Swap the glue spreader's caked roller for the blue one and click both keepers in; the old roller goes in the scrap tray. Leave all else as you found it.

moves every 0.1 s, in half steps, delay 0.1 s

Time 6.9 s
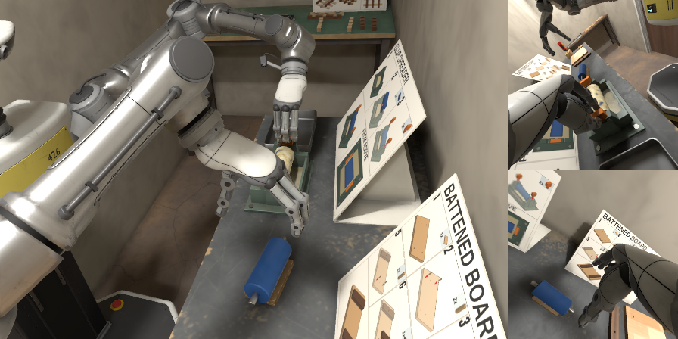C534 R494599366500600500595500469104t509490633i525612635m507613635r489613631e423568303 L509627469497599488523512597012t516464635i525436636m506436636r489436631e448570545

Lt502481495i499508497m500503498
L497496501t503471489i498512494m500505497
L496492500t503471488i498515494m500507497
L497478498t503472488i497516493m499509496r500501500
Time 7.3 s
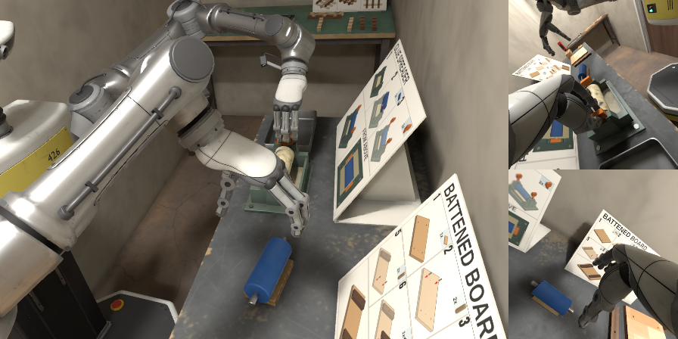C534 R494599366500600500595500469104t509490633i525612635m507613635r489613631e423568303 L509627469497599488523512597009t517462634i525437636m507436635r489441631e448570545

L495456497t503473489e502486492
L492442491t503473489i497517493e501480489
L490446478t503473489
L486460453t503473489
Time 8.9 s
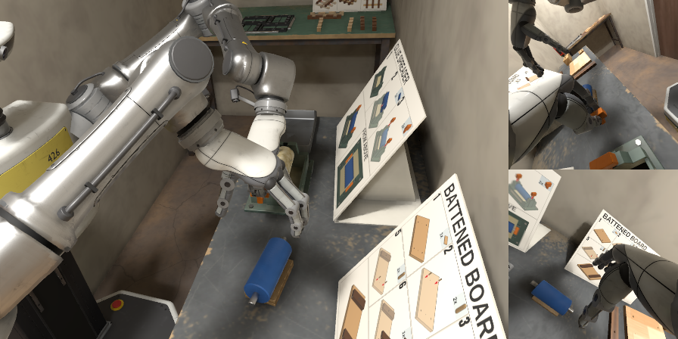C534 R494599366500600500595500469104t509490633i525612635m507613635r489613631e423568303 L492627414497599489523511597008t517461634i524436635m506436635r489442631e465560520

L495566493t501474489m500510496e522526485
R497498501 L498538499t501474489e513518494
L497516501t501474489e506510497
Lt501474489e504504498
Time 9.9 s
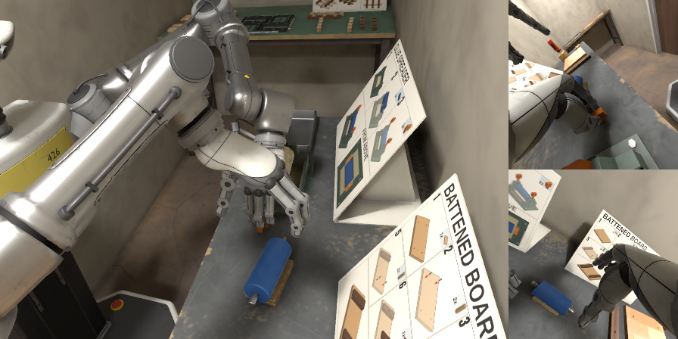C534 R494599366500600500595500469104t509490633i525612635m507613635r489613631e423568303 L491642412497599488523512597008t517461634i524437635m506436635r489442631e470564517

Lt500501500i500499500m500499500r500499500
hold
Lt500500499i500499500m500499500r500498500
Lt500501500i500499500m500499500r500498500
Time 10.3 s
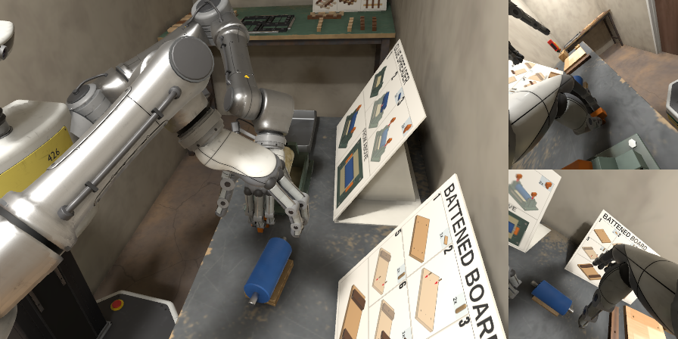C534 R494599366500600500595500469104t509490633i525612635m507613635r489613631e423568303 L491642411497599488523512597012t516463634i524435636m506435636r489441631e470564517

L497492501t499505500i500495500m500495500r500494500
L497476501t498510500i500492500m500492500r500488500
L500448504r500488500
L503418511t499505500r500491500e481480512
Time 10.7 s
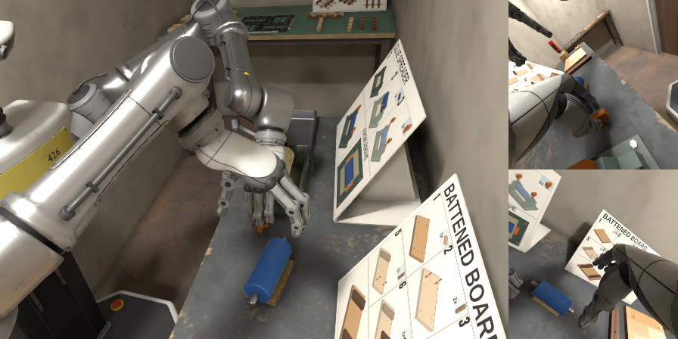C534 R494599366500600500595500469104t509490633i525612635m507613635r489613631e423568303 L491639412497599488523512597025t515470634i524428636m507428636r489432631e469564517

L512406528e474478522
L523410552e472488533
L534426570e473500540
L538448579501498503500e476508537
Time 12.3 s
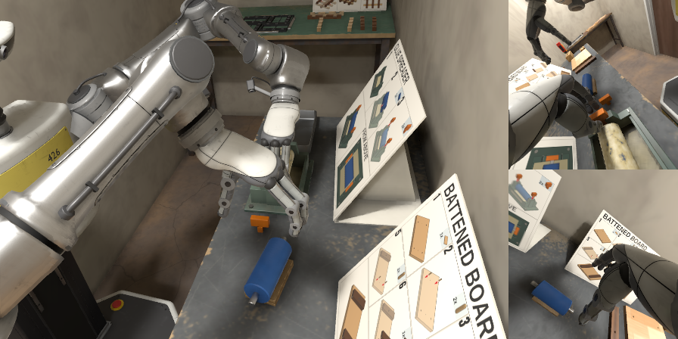C534 R494599366500600500595500469096t510495634i525606636m506608635r489608631e423568303 L501627431497599488522512597021t515469634i524431636m506431636r489429631e461565530

Rt501509499i500491499m500489500r500490500 Lt501496500i500506500m500506500r500505500
Rt501509500i500491500m500489500r500490500 Lt501496500m500505500r500505500
Rt501505500m500495500r500495500 Lt500501500i500505500m500505500r500505500
Rt501505500i500494500m500495500r500495500 Lm500506500r500505500
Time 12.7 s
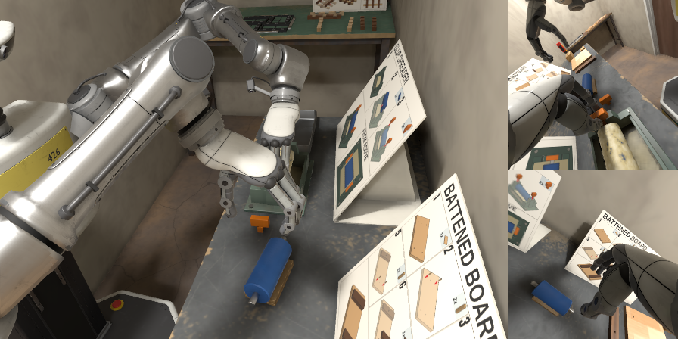C534 R494599366500600500595500469071t511507634i525594635m506594635r489595631e423568303 L501627431497599488522512597012t516466635i525437636m507437636r489435631e461565530

Rt500501500i500499500m500499500r500496500 Lt501492498i500504498m500502499r500507500
Rt500508500i500496500m500497500 Lt502480494i499508496m500503497r500506500
Rt500501500i500499500m500499500r500499500 L497500501t503470489i498513494m499505496
Rt500505500i500497500m500498500 Lt503470488i497515494m499507496
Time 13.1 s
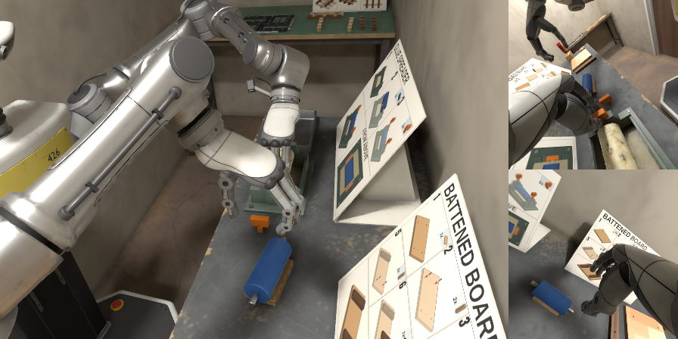C534 R494599366500600500595500469062t512512634i525590635m506591635r489590631e423568303 L501627431497599488522512597009t516464634i525439635m507438635r489443631e461565530

R498510503500502500500t500499500i500501500 Lt503473489m499508496
R499528513500504500500 L497496498t503473489m500509496
R500554525500506500500i500501500 L497494498t503473489
R501578535501510498500 L497492498t503473489i498516493
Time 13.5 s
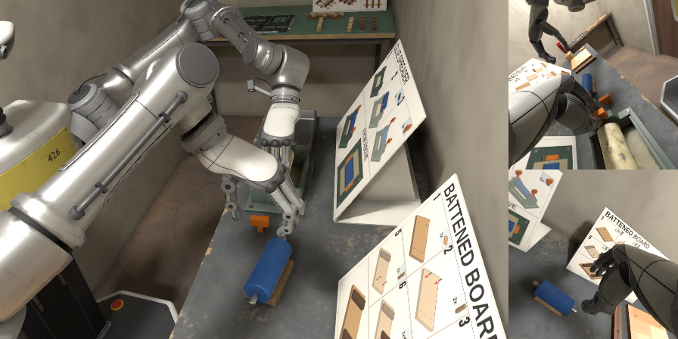C534 R494603368499600500594500467061t512513634i525590635m506590635r489591631e424569304 L501627431497599488522512597008t516463634i524439635m506438635r489444631e461565530

R502594538501512498500 L497480498t503473489
R501600535500510500500 L497458498t503473489
R497588526500506500500 L499450493501496498500t502473489
R497568514 L505464482501488498500t502473489e501482487
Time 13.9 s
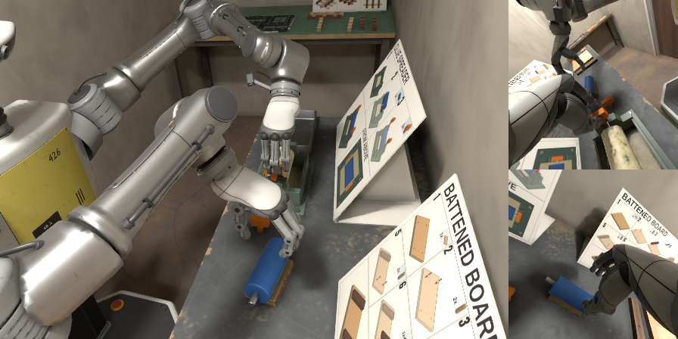C534 R495623376500600500592500460061t512512634i525590635m506590635r489591631e431576308 L501621431497599488522512597008t516463634i525439635m507438635r489444631e460564530

R498542503 L514486471500478500500t502473489e504480481
R498518499 L519504463500468500500t502473489
L522516457500464500500t502473489
L523524456499462497500t502473489
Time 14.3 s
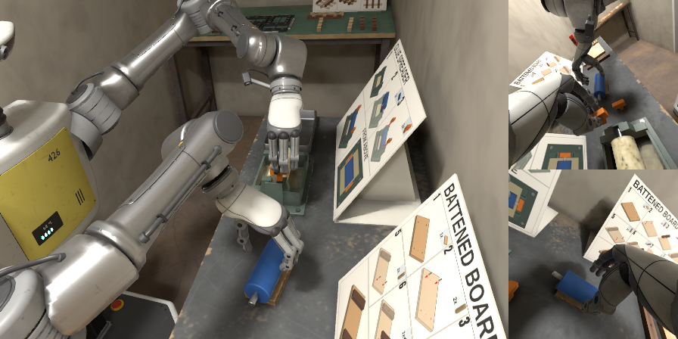C534 R495631377500600500592500460061t512512634i525590635m506590635r489591631e433581309 L505620425499599488504512599008t516463634i525439635m507438635r489444631e460560527

L524530454499460497500t502473489
L524532454499460497500t502473489e508456445
L524532454499462497500t502473489
L522532457499464497500t502473489e505444422
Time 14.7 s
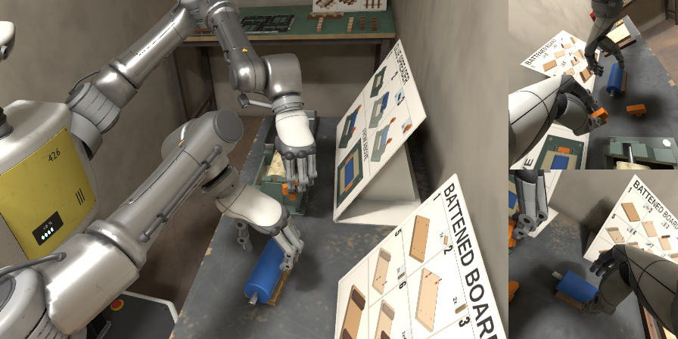C534 R495631377500600500592500460061t512512634i525590635m506590635r489591631e433581309 L511626415502599489476512596008t516463634i525439635m507438635r489444631e462553519

L519532463499468497500t502473489e510462430
L513538468501472498500t502473489e525504457
L512544470500476500500t502473490e543554490
L514544476498478499500t502473489e549580507
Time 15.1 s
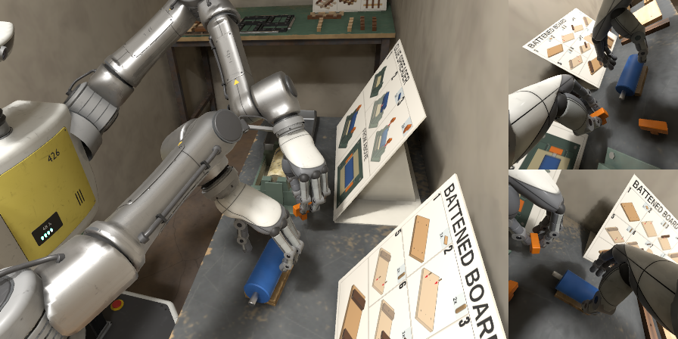C534 R495631377500600500592500460061t512512634i525590635m506590635r489591631e433581309 L515634408505599491456510589008t516463634i525439635m507438635r489444631e464546506

L511542485497486498500t502474489e540572511
L501534494497494498500t502474489e526552508
L497518498t502474489
Lt502474489
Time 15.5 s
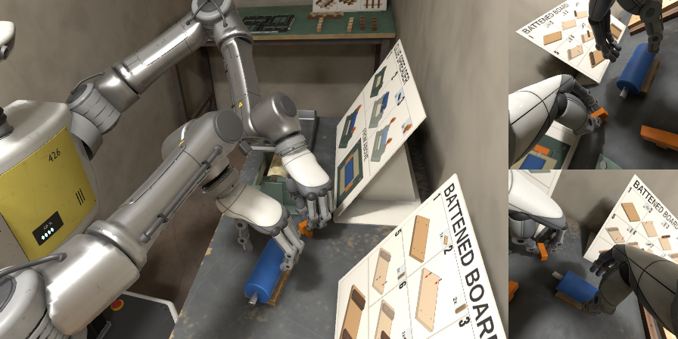C534 R495631377500600500592500460061t512512634i525590635m506590635r489591631e433581309 L517642405506599490448512585008t516463634i525439635m507438635r489444631e471559507

Lt502474490
Lt502474490
Lt502474490
Lt502474489
Lt502474489
Lt502474489
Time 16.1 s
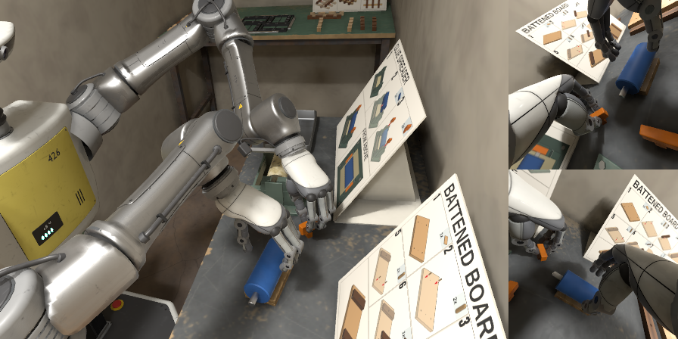C534 R495631377500600500592500460061t512512634i525590635m506590635r489591631e433581309 L517642405506599490448512585008t516463634i525439635m507438635r489444631e472560508

L498500499t502474490
R496496500 Lt502474490
Lt502474490
Lt502474489
Lt502474489
Lt502476491i497514494
L497502501t501489497i499507498m500504498
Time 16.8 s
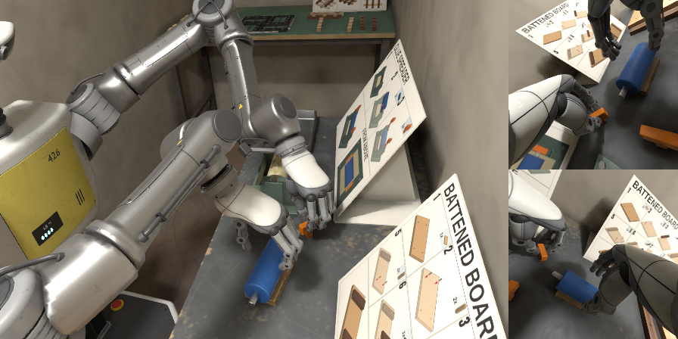C534 R495631377500600500592500460061t512512634i525590635m506590635r489591631e433581309 L517642405506599490448512585008t516463634i525439635m507438635r489444631e472560508

Lt500501500i501500500m500499500
Li501500500r500499500
Lt500501500i500499500
Lm500499500r500498500
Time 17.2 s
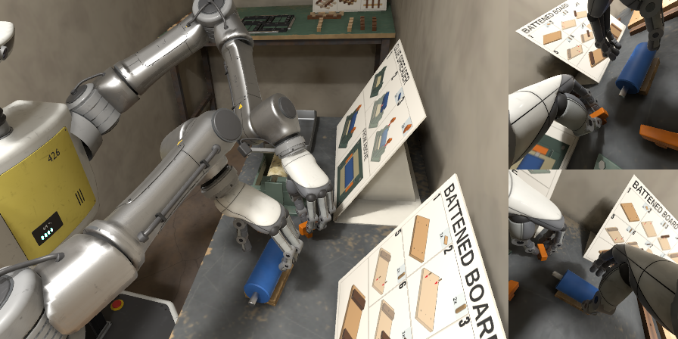C534 R495630377500600500592500460061t512512634i525590635m506590635r489591631e433581309 L517642405506599489448512585011t516464634i526437636m507436636r489444631e472560508

Lt500501500i499498500m500498500r500497500
L498490499t499505500i499494500m500494500r500493500
L498474499t499509500i499489499m500491500r500492499
L496448507500496500500t498510500i500489500m500490500r500488500
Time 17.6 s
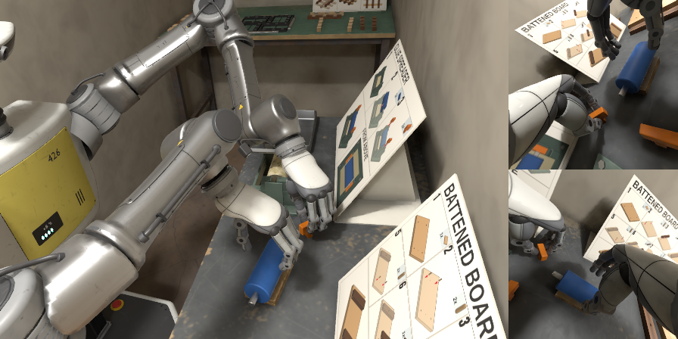C534 R495631377500600500592500460061t512512634i525590635m506590635r489591631e433581309 L517642405506599490448512585016t516466634i525435636m507434636r489440631e472560508

R497500498 L490426517502490501500t498510500i500489500m500490500r500485500
R496516500 L486426536503480502500t498510500i500490500m500490500
R497538501501502498500 L481438554503470502500t498510500i500489500m500489500r500485500e456460533
R499550502 L480458567504464505500t498510500i500490500m500490500r500487500
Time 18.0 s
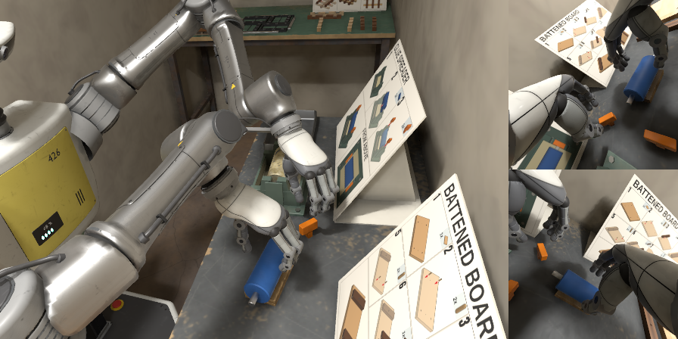C534 R495633377500600500591500460061t512512634i525590635m506590635r489591631e433583309 L515628411506599491439511579045t513480634i524419635m507419636r489422631e462549513

R497548501 L479472569504464505500t499506500m500493500r500489500
R498530499 L478484568506464506500r500495500
L478488568506464506500e475510543
R497500498 L479492569506464506500e478516543
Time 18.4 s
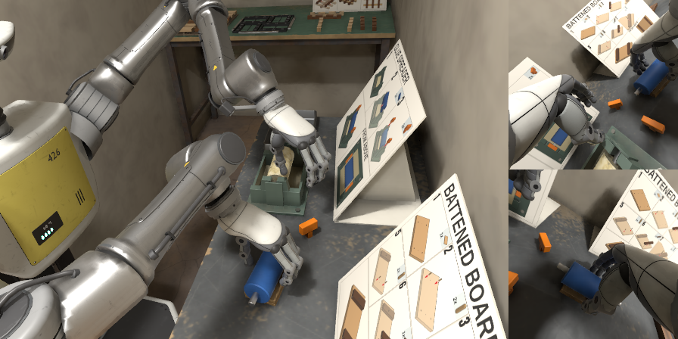C534 R495641377500600500591500459061t512512634i525590635m506590635r489591631e434587308 L512623423505600494423508563061t512488634i524411635m507411636r489410631e456548521

L479494569504464505500
L479498569504464505500
L479500569506464506500
L481506558506468506500
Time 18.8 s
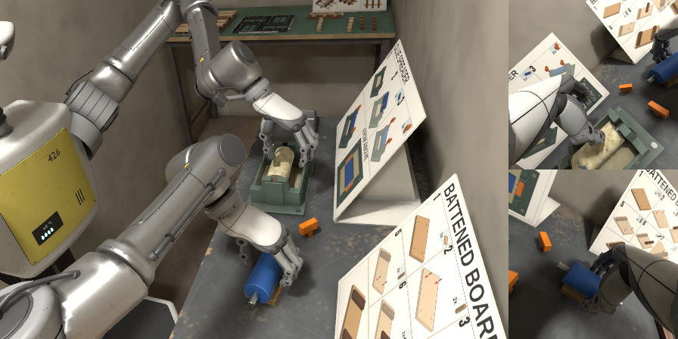C534 R495641377500600500591500459061t512512634i525590635m506590635r489591631e434587308 L508622438503600497409504541061t512488634i524411635m507410636r489410631e450551532

L485516547505474503500
L490536529503484502500
L494560510
L497562501502498501500
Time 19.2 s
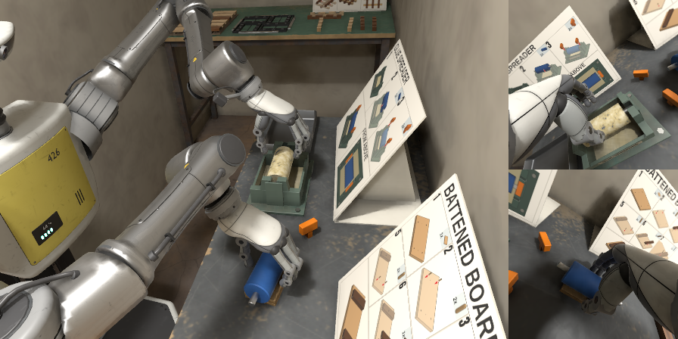C534 R495641377500600500591500459061t512512634i525590635m506590635r489591631e434587308 L505626449500600499403500523061t512488634i524411635m507410636r489410631e447554536

L498548499e526526494
L497526498
hold
hold
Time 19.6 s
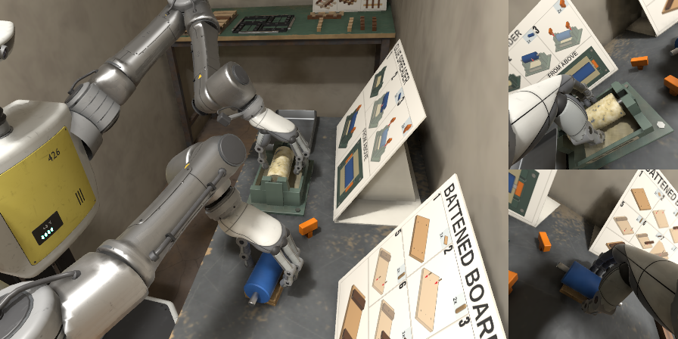C534 R495641377500600500591500459061t512512634i525590635m506590635r489591631e434587308 L505636449500600500402500522061t512488634i524411635m507410636r489410631e451558536

L498498499
hold
hold
R498498499t500501500i500499500m500499500r500499500 Lt500499500i500501500m500501500r500501500
Rt501504500i500496500m500496500r500496500 Lt501495500i500504500m500504500r500504500
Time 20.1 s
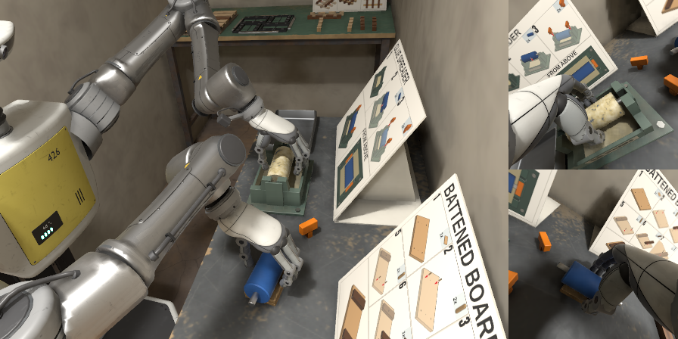C534 R495641377500600500591500459061t512512634i525590635m506590635r489591631e434587308 L505637449500600500403500522061t512488634i524411635m507410636r489410631e451558536

Rt501505500i500495500m500495500r500495500 Li500505500m500505500r500505500
Rt501505500i500495500m500495500r500495500 Lt501495500i500505500m500505500r500505500
Rt501504500i500495500m500495500r500495500 Lt501496500i500505500m500505500r500505500
Rt501504500i500495500m500495500r500495500 Lt500501500i500505500m500506500r500505500
